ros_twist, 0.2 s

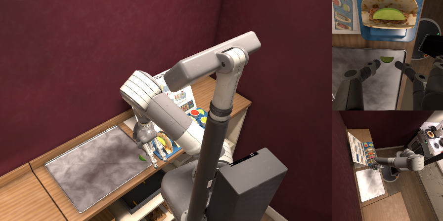R 451 95 950, 1 0 -100, -97 -23 -1, 39, tips 0 -32 176, 30 123 159, 0 30 178, -30 125 157. Base. Camera -422 524 2083, 63 -39 -67, -48 -87 5

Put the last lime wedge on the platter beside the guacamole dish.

twist: {linear: {x: 0.000, y: 0.001, z: -0.075}, angular: {x: 0.00, y: 0.00, z: 0.00}}
gripper: {position: 0.039}
thumb: {thumb_x: 0.000, thumb_y: 0.000, thumb_z: 0.000}
index: {index_x: 0.000, index_y: 0.000, index_z: 0.000}
middle: {middle_x: 0.000, middle_y: 0.000, middle_z: 0.000}
ring: {ring_x: 0.000, ring_y: 0.000, ring_z: 0.000}
cmd_vel: {linear: {x: 0.000, y: 0.000}, angular: {z: 0.00}}
